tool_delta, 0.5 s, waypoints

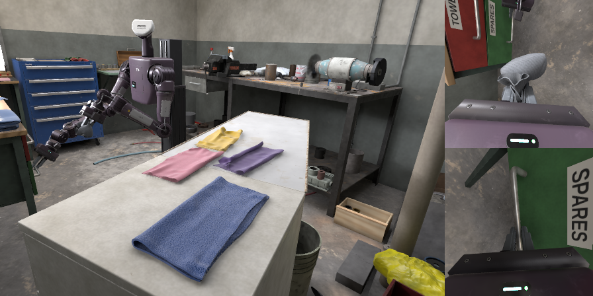R -982 643 1354, -38 64 -67, -49 -75 -44, 12. L -685 426 1341, -43 81 -38, 61 58 54, 16. Base. Camera 1160, 1 34 94, 100 -4 0

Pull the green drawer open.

R503488488500500501488 L500500500500500500498 B500500500
